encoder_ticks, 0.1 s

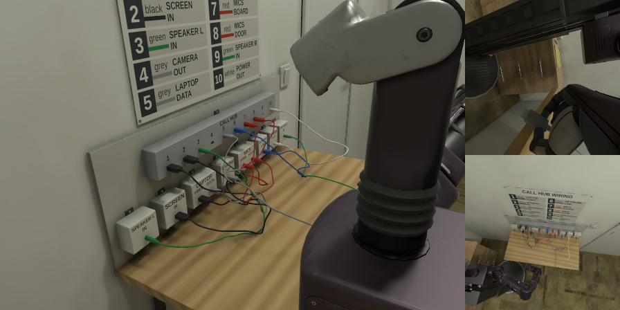R joints 44 121 -98 113 -15 59 -1, 176 -377 882, 53 23 -82, -30 95 8, 4, tips 14 25 91, 15 48 91, 6 36 56, -8 33 51, -17 33 46. Torso joints 626. Base. Camera 20 311 1422, 51 -77 -40, -84 -53 -5
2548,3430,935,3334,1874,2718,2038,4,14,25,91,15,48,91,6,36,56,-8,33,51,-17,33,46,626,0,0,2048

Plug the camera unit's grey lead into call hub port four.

2548,3430,935,3333,1875,2720,2037,0,17,47,77,21,26,75,6,36,55,-8,34,50,-17,33,44,626,0,0,2048
